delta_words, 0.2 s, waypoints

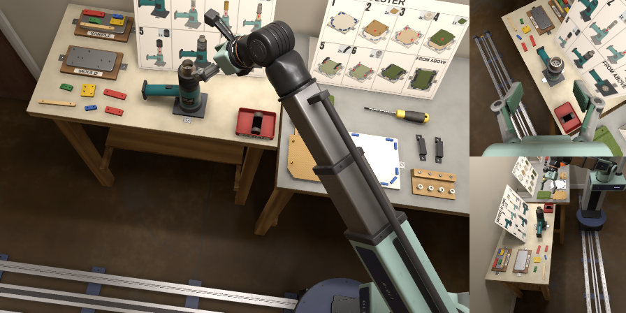R -9 751 565, -53 77 35, 56 0 83, 85. Base. Camera 1860, 7 92 39, 100 -7 0

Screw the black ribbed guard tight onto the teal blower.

R right 3 up 4 near 4 tipaway 1 tipleft 1 B501500500
